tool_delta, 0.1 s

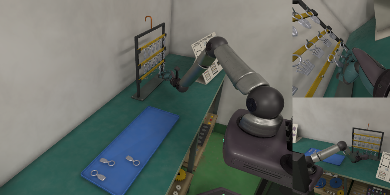R 83 621 1279, -87 14 47, 47 -2 88, 8, tips 18 31 106, 18 63 108, 7 45 63, -10 43 56, -22 42 51. Base. Camera 1496, -1 54 84, 100 1 0

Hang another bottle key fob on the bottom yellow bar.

R495499516500500499492t501508496i502491495m500499500r500500500l500500500 B500500500
